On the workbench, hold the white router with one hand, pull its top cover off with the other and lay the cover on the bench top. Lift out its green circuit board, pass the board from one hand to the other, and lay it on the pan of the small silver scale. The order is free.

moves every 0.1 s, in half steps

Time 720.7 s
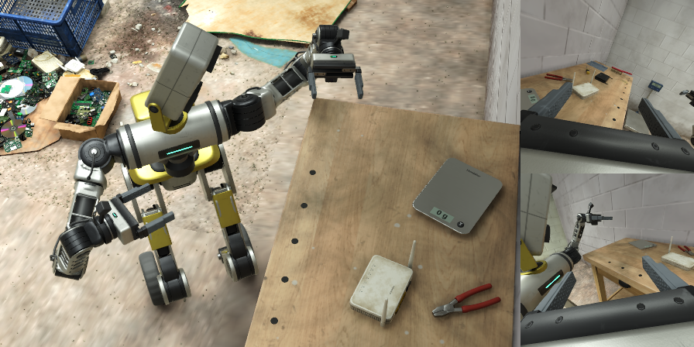C551 R422846513582507557558489419110e352904508 L531835585507507400401488492110e512893674

hold
R500496500 L500496500
R500486500e500488500 L500486500e500488500
R500474500e500474500 L500474500e498474501
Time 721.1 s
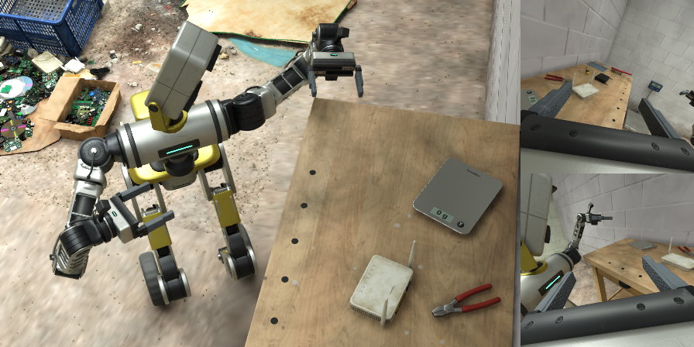C551 R422843513582507557558489419110e352903508 L531833585507507400401488492110e513892674

R500464500e500464500 L500464500e498464501
R500454500e501456497 L500456500e504456498
R500452500e501454497 L500454500e505456497
R500456500e502456499 L500454500e504456498
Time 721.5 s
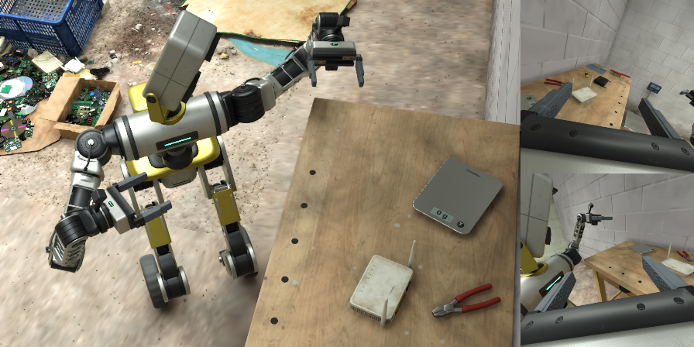C551 R422834513582507557558489419110e352894507 L531824585507507400401487492110e513883674

R500458500e500458500 L500456500e500458500
R500460500e500460500 L500460500e498460501
R500460500e500460500 L500460500e500460500
R500458500e500460500 L500458500e500460500
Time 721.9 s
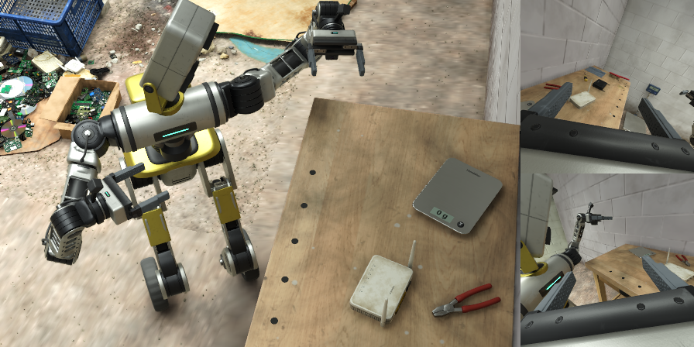C551 R422824513582507557558489419110e353885507 L531814585507507400401488492110e513874674

R500462500e498462501 L500462500e498462501
R500464500e498462501 L500464500e498462501
R500462500e500462500 L500462500e498462501
R500460500e500460500 L500460500e500460500
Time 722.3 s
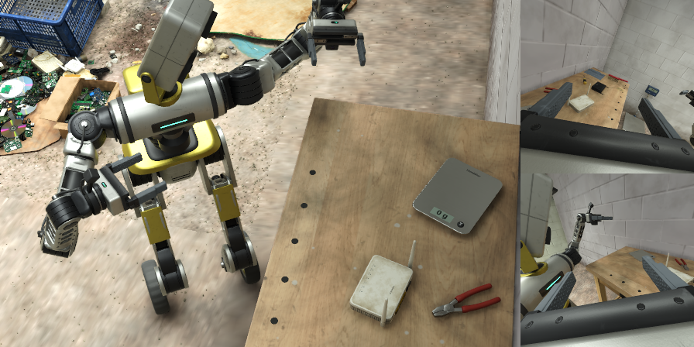C551 R422816513582507557558489419110e352876507 L531806585507507400401488492110e513865674

R500460500e500460500 L500460500e500462500
R500460500e500460500 L500460500e500460500
R500462500e500462500 L500462500e500462500
R500468500e499466503 L500468500e496466502
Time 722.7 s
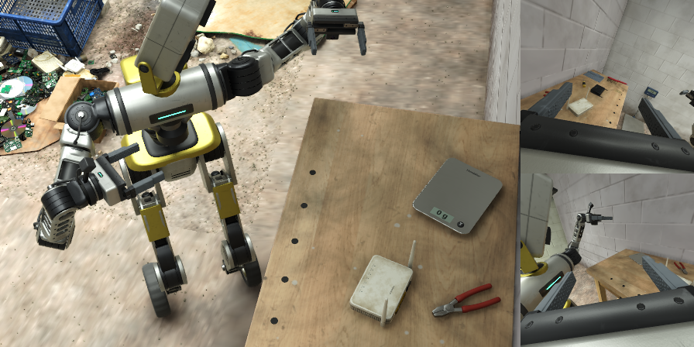C551 R422807513582507557558489419110e352867507 L531797585507507400401487492110e513856674

R500480500e498476505 L500478500e493476503
R500492500
L500500500
hold
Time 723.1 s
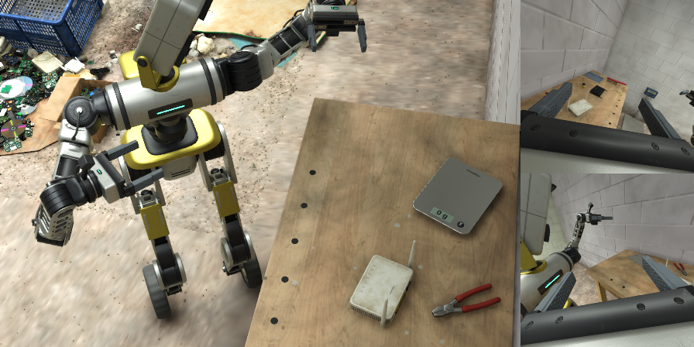C551 R422806513582507557558489419110e352865508 L531796585507507400401488492110e512854674

hold
hold
R511514495499502503460 L507512488504500500460
R524534491497502508460 L515528471508502498460
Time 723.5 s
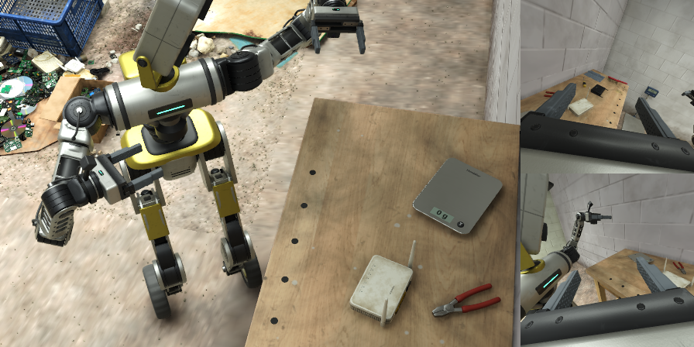C551 R423808512582508557557489419077e352865508 L532797583507509401401488492083e512853674

R542558485497504512460 L524548451513504499460
R554576479496506515480 L531564439516504497466
R558586477494506516500 L535572433518504496500
R558586477492506517500 L537572432519504498500
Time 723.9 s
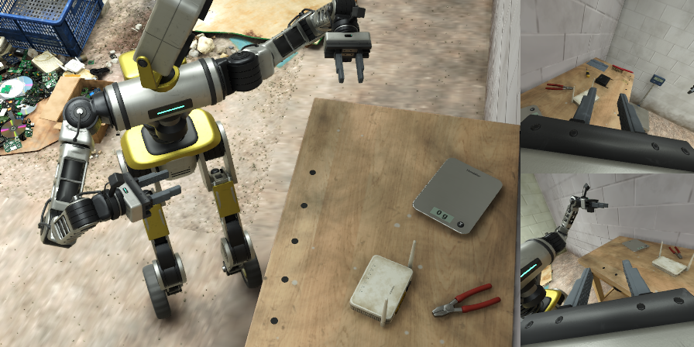C551 R435825508582520553555492417050e354869509 L538811570503521402401491495036e516850672

R558586477493508519500 L538572434519502498500
R560584476493508519500 L536572435519502498500e535480470
R557584476493506519500 L535570433519504498500
R557586476493506519500 L537570432521504497500
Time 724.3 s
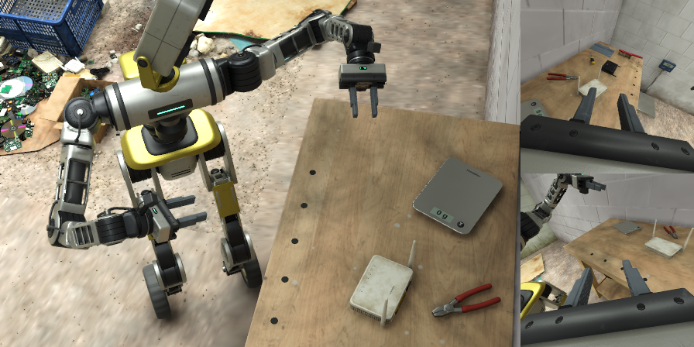C551 R448843503581534548552495415050e358871510 L546827555501535406400493496036e523845666

R558586477494508516500 L536570435521504497500
R558584477494508516500 L536572435519504498500
R558584477493508519500 L538572434518502496500
R557584476493508519500 L536570435518502496500
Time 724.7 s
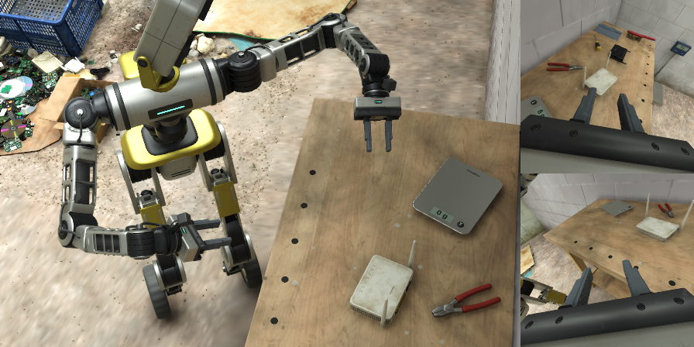C551 R461862498578546542548498412050e365873510 L554843540500548412400496498036e532840655

R555584476493508519500 L536568435519504498500
R555584476492506517500 L536570435519504498500
R555580476494506516500 L538572434518504496500
R550574479494506516500 L536570435518504496500
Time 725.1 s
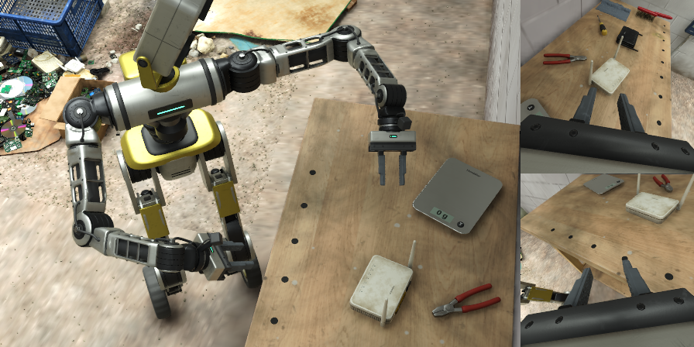C551 R473880493574557536544500410050e374872511 L562859526497560420400498502036e539838639

R537556485494506511500 L536568435519502498500
R524534489496504506500 L537570437519502498500
R511516495499502503500 L535568437518504496500e513502410
Re506504504 L533562443516504497500e505500412
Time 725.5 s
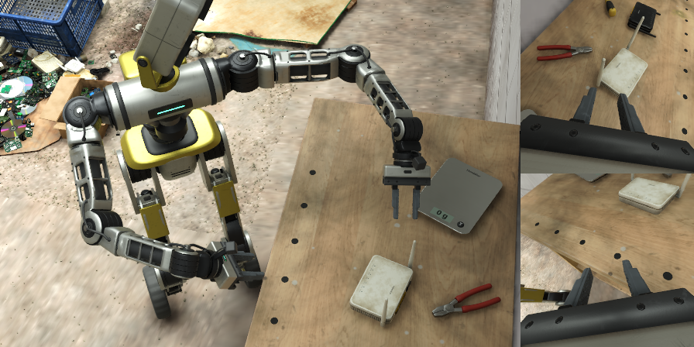C551 R477887491572562533542500409050e380871511 L570874512496571430400499505036e543839619

L524542458512502497500
L516526473508500498500
L507512488
hold
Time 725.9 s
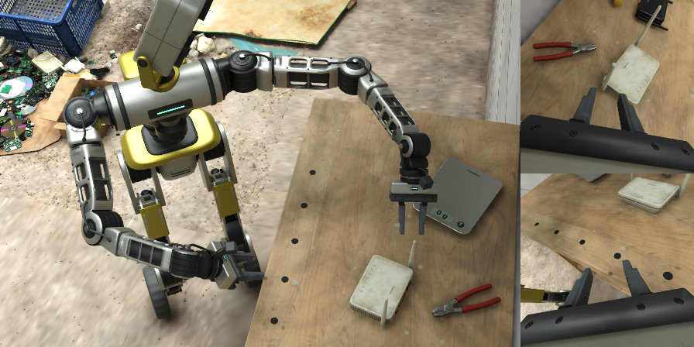C551 R477887491572561533542500409050e380872512 L573879507496574433400500505036e543839608

hold
hold
L501508488
L500520476
L498532463
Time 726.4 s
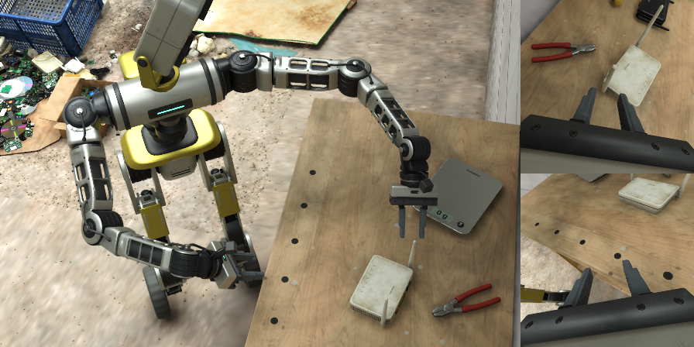C551 R477887491572561533542500409050e380872512 L573881504496574433400500505036e543840606

L499536456
L499538461
L500532467499500498488
L500526476
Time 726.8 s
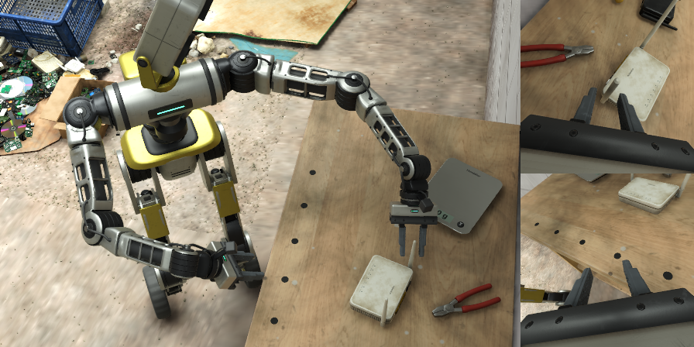C551 R477887491572561533542500409050e380872512 L573889496497574433400500505024e541843597

L498520481
L499512489
hold
hold
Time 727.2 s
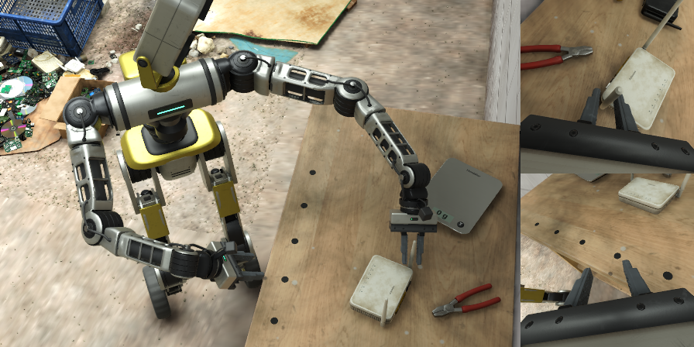C551 R477887491572561533542500409050e380872512 L573892493497574433400500505024e540845593

L500500500500500500491
hold
hold
hold
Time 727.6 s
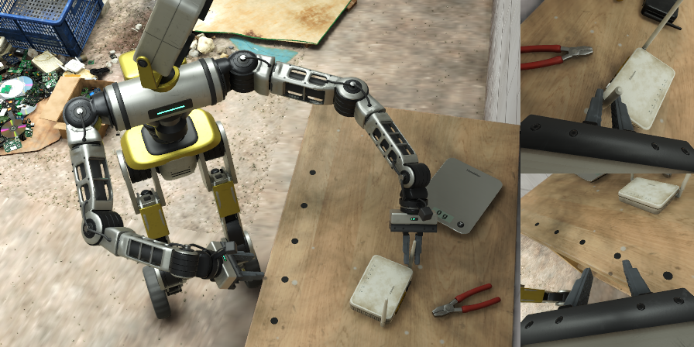C551 R477887491572561533542500409050e380872512 L573892493497574433400500505015e540845593

L500500500500500500492
hold
L499500503
L490500511
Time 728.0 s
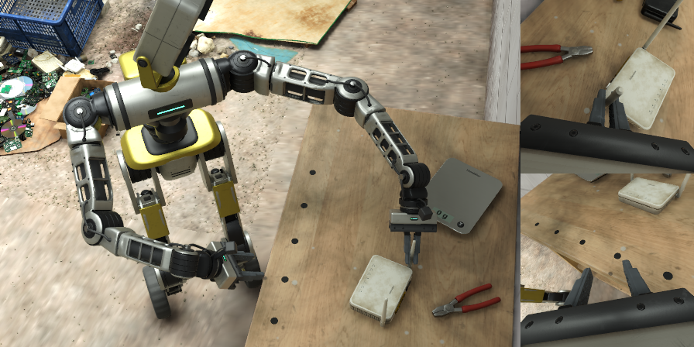C551 R477887491572561533542500409050e380872512 L572892494497574433400500505008e540845594

L482500522
L477500531
L473500532
L474500530
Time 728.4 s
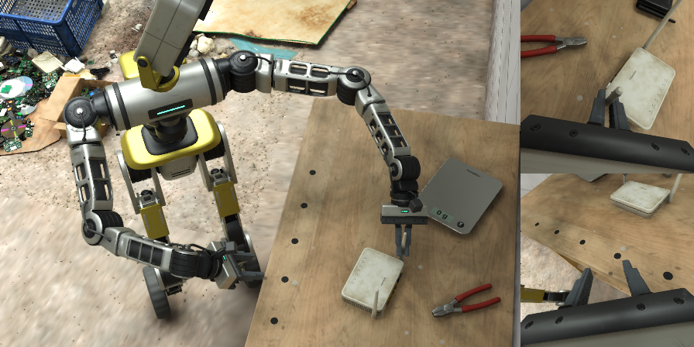C551 R477887491572561533542500409050e380872512 L567892500497574433400500505008e542844603

L478500524
L489500514
hold
hold
hold
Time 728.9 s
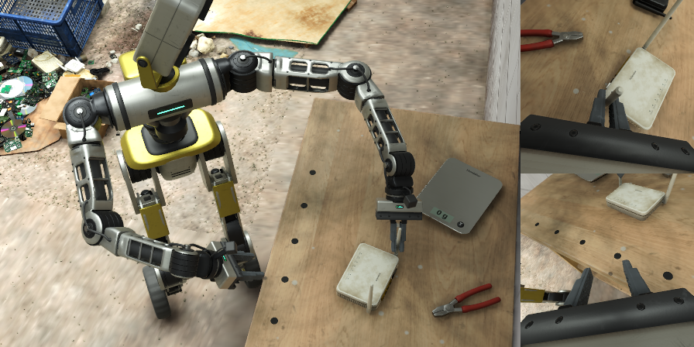C551 R477887491572561533542500409050e380872512 L565892503497574433400500505008e543843607

L499500498501500502538
hold
L500500500500500500500
hold
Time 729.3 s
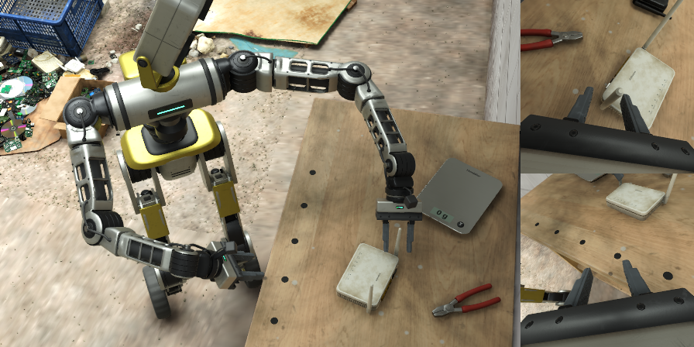C551 R477887491572561533542500409050e380872512 L565892502497574433400500505046e543843607

L500492504
L500478513
L499464512504504498524
L495452498508510498500
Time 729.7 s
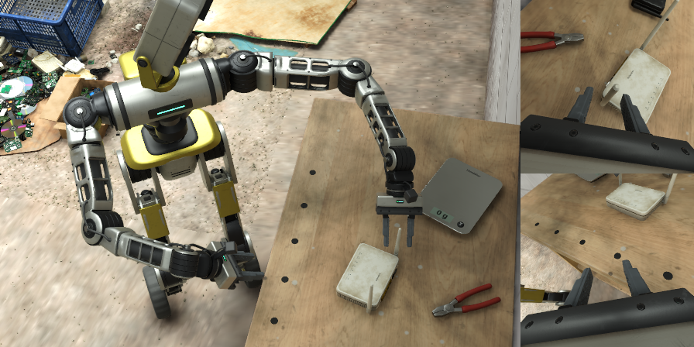C551 R477887491572561533542500409050e380872512 L565887505496575434400500506054e543842609

L489450476514516496500
L485456458518522496500
L477466447520526495500
L470476446520526495500
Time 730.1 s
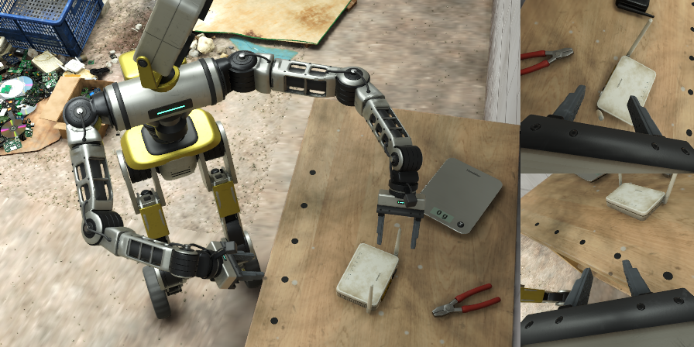C551 R477887491572561533542500409050e380872512 L562878497489582445402501522070e540838594

L458490449519524493540
L446506450519524493500
L438522456519522493500
L435534464515520495500
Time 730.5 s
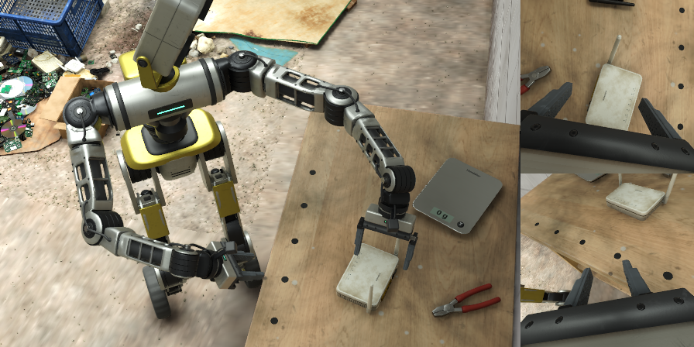C551 R477887491572561533542500409050e380872512 L550878486484590460408501539110e531835574

L446536474512514497500
L464526484508508498500
L479514492504504498500
L492506497
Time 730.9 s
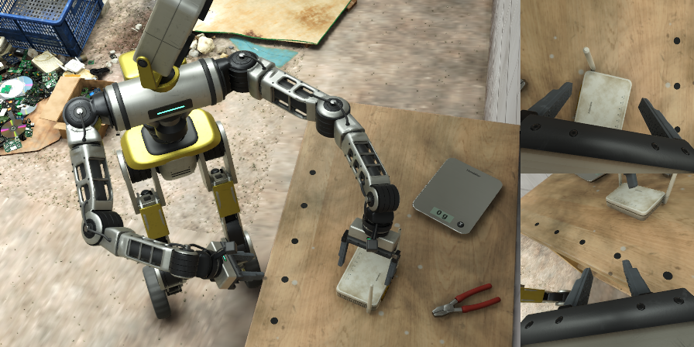C551 R477887491572561533542500409050e380872512 L541884482483593467411500546110e527837568

hold
hold
L500500500
L501508502
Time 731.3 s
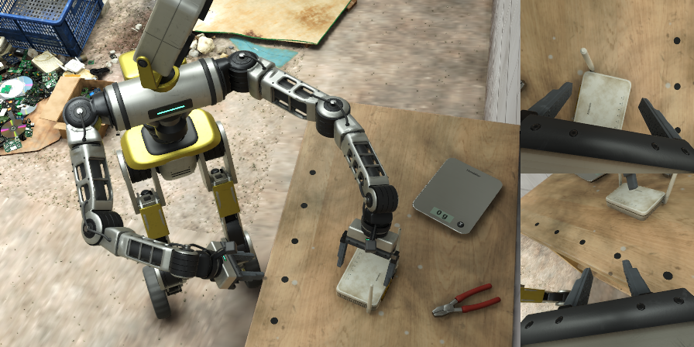C551 R477887491572561533542500409050e380872512 L541884482483593467411500546110e527837568

L502522504
L505534506
L506542508
L503540507
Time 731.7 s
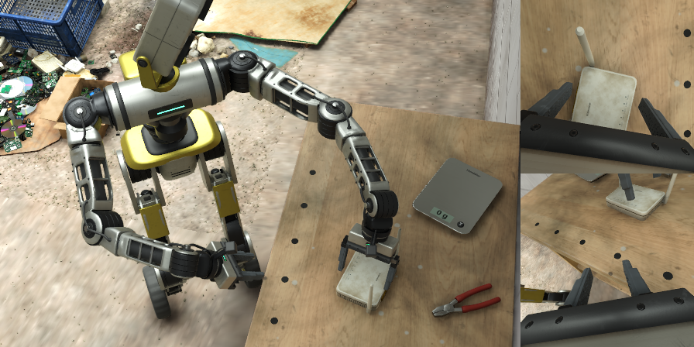C551 R477887491572561533542500409050e380872512 L542892483483593467411500546110e528840570

L502530504
L501522502
L500518500
L500518500
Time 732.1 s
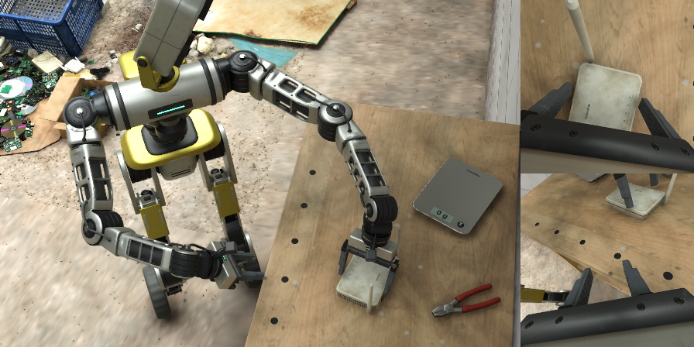C551 R477887491572561533542500409050e380872512 L542897484483593467411500546110e528842570

L500518500
L500512500
L500508500
hold
hold
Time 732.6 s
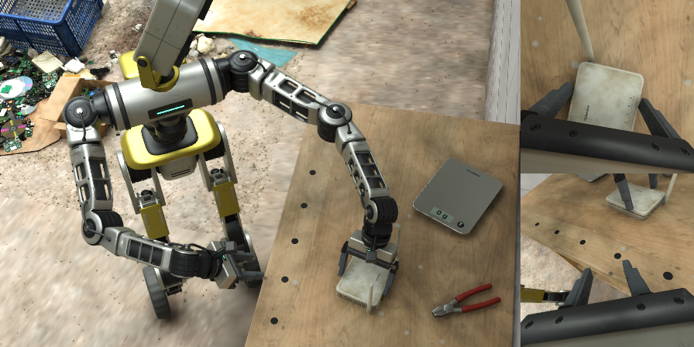C551 R477887491572561533542500409050e380872512 L542898484482593467411500546110e528843570

hold
L500508500500500500491
hold
hold
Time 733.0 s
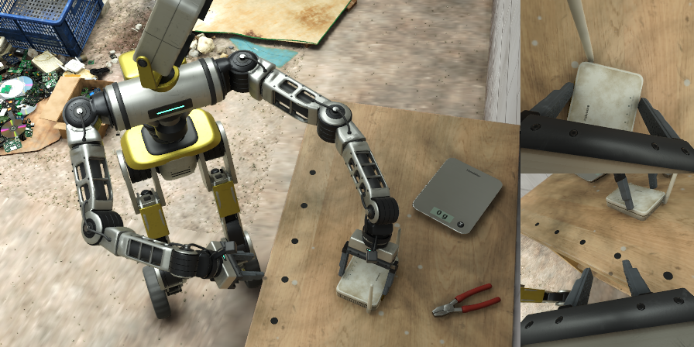C551 R477887491572561533542500409050e380872512 L542898484481592467411499546107e528844570

hold
hold
L500508500501500497504
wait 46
L500508500501500497510
hold
hold
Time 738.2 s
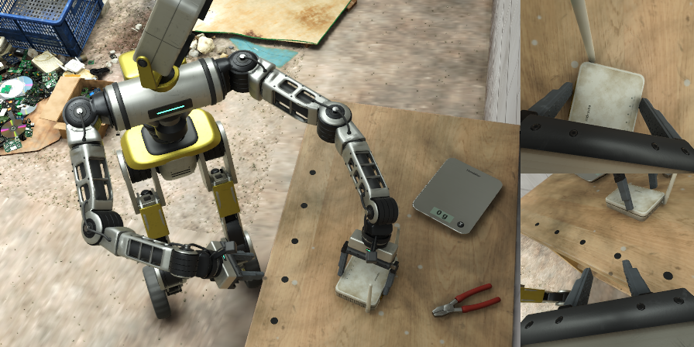C551 R477887491572561533542500409050e380872512 L542898484482593467411499546110e528843570

L502508499499502498500
hold
hold
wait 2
L502500499
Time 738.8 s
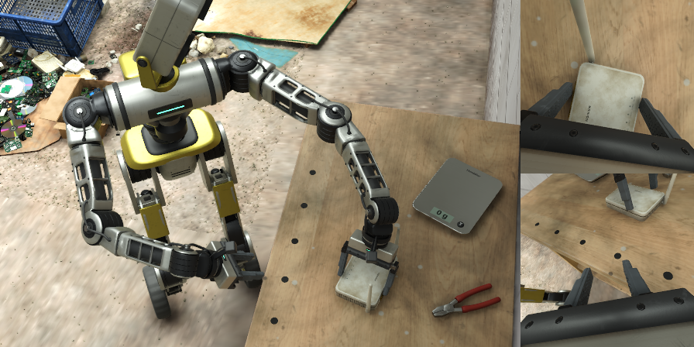C551 R477887491572561533542500409050e380872512 L542898484481592467412499547110e528844569

L502494499
L498492501
L496492502
L496496502
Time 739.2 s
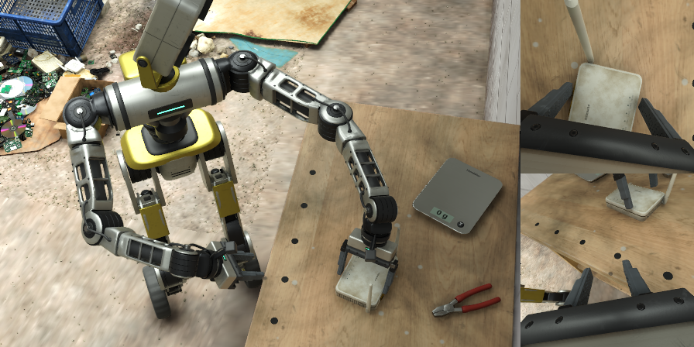C551 R477887491572561533542500409050e380872512 L542897484482593467412500547110e528843570

hold
hold
hold
L502506499
L502512499
